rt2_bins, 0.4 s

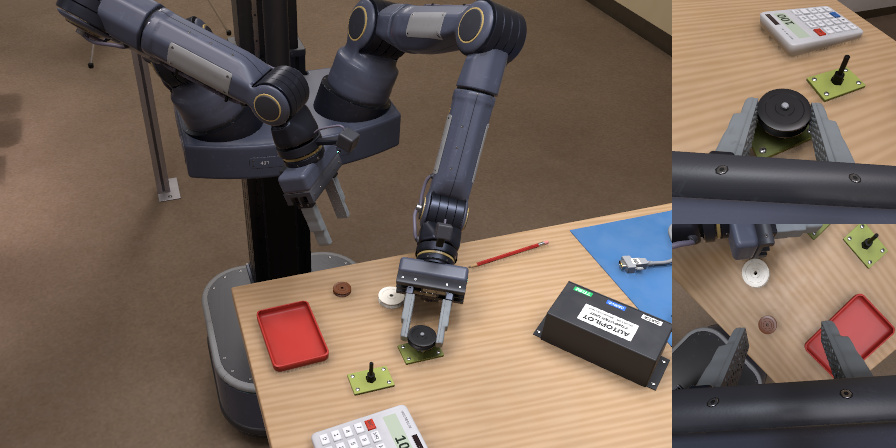R 540 -39 172, 22 28 -93, 78 -62 0, 64. L 680 68 33, 80 -46 -39, -49 -87 2, 44. Camera 1400 -280 867, -76 22 -61, 28 96 0

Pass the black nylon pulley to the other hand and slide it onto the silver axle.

0 128 128 128 128 128 128 107 128 128 121 128 128 128 176
